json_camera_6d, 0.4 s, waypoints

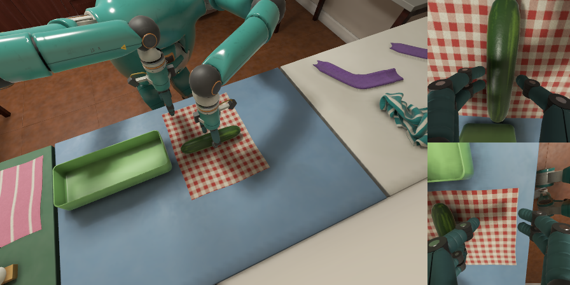R -147 -127 676, 5 51 86, -37 -79 49, 57, tips 0 -37 145, 12 36 146, -12 36 146. L -9 -23 673, 4 49 87, 37 80 -46, 45, tips 0 35 146, 12 -27 147, -12 -28 147. Base. Camera 1400, -4 -49 -87
{"right": {"position": [-0.147, -0.127, 0.676], "rotation": [-0.928, 0.342, -0.151, -0.370, -0.787, 0.494], "gripper": 0.057, "thumb": [0.000, -0.037, 0.145], "index": [0.012, 0.036, 0.146], "middle": [-0.012, 0.036, 0.146]}, "left": {"position": [-0.009, -0.023, 0.673], "rotation": [0.927, -0.346, 0.147, 0.374, 0.803, -0.464], "gripper": 0.045, "thumb": [0.000, 0.035, 0.146], "index": [0.012, -0.027, 0.147], "middle": [-0.012, -0.028, 0.147]}, "base": [0.000, 0.000, 0.000]}

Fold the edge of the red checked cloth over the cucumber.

{"right": {"position": [-0.136, -0.117, 0.693], "rotation": [-0.930, 0.336, -0.147, -0.363, -0.789, 0.495], "gripper": 0.057, "thumb": [0.000, -0.038, 0.145], "index": [0.012, 0.037, 0.146], "middle": [-0.012, 0.037, 0.146]}, "left": {"position": [-0.001, -0.078, 0.657], "rotation": [0.928, -0.343, 0.144, 0.369, 0.803, -0.468], "gripper": 0.059, "thumb": [0.000, 0.039, 0.146], "index": [0.012, -0.037, 0.147], "middle": [-0.012, -0.037, 0.147]}, "base": [0.000, 0.000, 0.000]}
